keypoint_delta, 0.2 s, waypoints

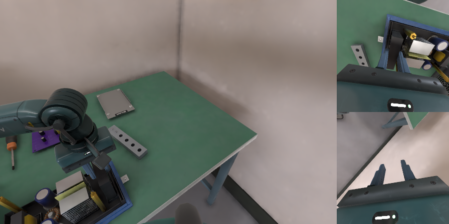R 438 229 149, 5 91 41, -12 -40 91, 43. L -183 389 216, 0 100 -1, -82 0 -57, 24. Base. Head 6 41. Camera 1299, 0 65 76, 100 0 0

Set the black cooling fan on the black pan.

R500500500 L500510500520500514480500486 B500500500
